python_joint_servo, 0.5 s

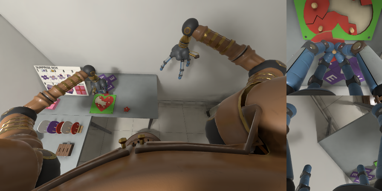R joints 67 79 -85 114 82 -99 -45, 610 -371 1129, 0 0 -100, 0 100 0, 195, tips 0 -110 179, 109 0 179, 0 109 179, -109 0 179. L joints 56 63 -100 99 62 -85 -11, 652 269 893, 1 0 -100, -53 85 -1, 7, tips 0 13 179, 13 0 179, 0 -14 179, -14 0 179. Torso joints 460. Base. Camera 102 -13 1686, 47 -9 -88, -19 -98 0
right.servo_j([1.176, 1.372, -1.476, 1.981, 1.424, -1.733, -0.787])
right.gripper.move(0.195)
right.move_thumb(0.000, -0.110, 0.179)
right.move_index(0.109, 0.000, 0.179)
right.move_middle(0.000, 0.109, 0.179)
right.move_ring(-0.109, 0.000, 0.179)
left.servo_j([0.970, 1.108, -1.745, 1.730, 1.075, -1.477, -0.186])
left.gripper.move(0.007)
left.move_thumb(0.000, 0.013, 0.179)
left.move_index(0.013, 0.000, 0.179)
left.move_middle(0.000, -0.014, 0.179)
left.move_ring(-0.014, 0.000, 0.179)
torso.move(0.460)
base.move(0.000, 0.000, 0.000)

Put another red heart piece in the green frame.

right.servo_j([1.174, 1.371, -1.477, 1.978, 1.422, -1.732, -0.788])
left.servo_j([1.179, 1.070, -1.799, 1.769, 1.035, -1.468, -0.058])
left.gripper.move(0.000)
left.move_thumb(0.000, 0.008, 0.176)
left.move_index(0.005, 0.000, 0.174)
left.move_middle(-0.001, -0.006, 0.175)
left.move_ring(-0.005, 0.000, 0.174)
